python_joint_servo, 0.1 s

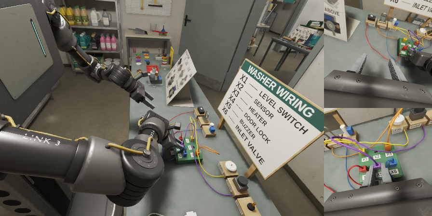R joints 61 5 -99 78 -35 -67 -48, 605 4 61, 73 0 -69, 1 -100 1, 19. L joints 13 32 -40 132 -12 -87 -119, 479 203 168, 71 0 -70, -1 -100 -1, 63. Torso joints 864. Base. Camera 410 -427 638, 15 77 -62, 99 -13 8
right.servo_j([1.057, 0.079, -1.735, 1.353, -0.607, -1.164, -0.846])
right.gripper.move(0.019)
left.servo_j([0.232, 0.564, -0.694, 2.296, -0.210, -1.525, -2.077])
left.gripper.move(0.063)
torso.move(0.864)
base.move(0.000, 0.000, 0.000)

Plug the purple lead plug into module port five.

right.servo_j([1.054, 0.066, -1.777, 1.307, -0.562, -1.121, -0.856])
right.gripper.move(0.000)
left.servo_j([0.227, 0.557, -0.685, 2.290, -0.197, -1.522, -2.100])
